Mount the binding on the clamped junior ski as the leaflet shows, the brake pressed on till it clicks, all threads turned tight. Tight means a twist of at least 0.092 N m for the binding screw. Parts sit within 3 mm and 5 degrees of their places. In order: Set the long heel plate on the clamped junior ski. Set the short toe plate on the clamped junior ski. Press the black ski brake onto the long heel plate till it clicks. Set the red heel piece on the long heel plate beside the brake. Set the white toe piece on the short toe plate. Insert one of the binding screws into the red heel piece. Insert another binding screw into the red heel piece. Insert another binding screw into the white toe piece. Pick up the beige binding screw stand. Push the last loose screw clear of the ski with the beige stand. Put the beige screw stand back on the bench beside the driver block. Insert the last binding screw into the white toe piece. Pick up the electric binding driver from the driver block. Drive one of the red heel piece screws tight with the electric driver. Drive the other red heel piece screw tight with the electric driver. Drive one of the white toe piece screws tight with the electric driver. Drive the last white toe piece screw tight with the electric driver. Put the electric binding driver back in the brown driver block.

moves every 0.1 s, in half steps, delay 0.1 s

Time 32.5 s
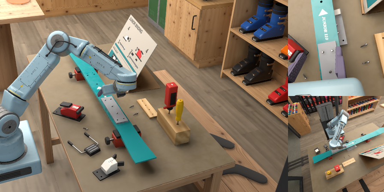C533 R479738621471571564591501541072e421675614

R488498504497490500490
R472494509495480496472
R456490515492468493500
R446488521488458491481
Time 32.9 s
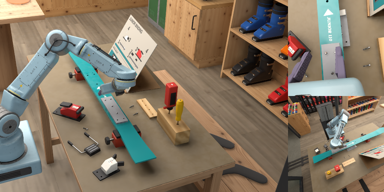C533 R473737623464574557585500553045e417674617

R440488527486448488500
R441488532485444486500
R451492534488444487500
R462498539489444486500
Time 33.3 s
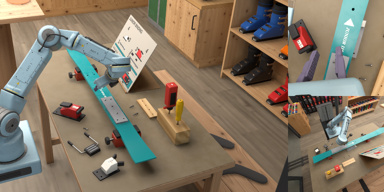C533 R461735629454582533557500582040e406674627

R475504544491444484500
R487508552492442483500
R500512557494444482500
R514518565497444480500
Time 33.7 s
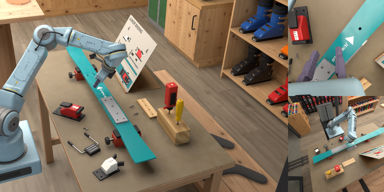C533 R458736640456590508517500598040e399681637

R524522569500444480500
R534526572501446482500
R538528571502450483500
R538526564504456485500
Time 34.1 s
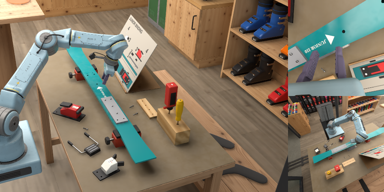C533 R465741655469595492477500597040e400692645

R533520550504466489500
R522514533504478492500
R512508516502490496500
hold
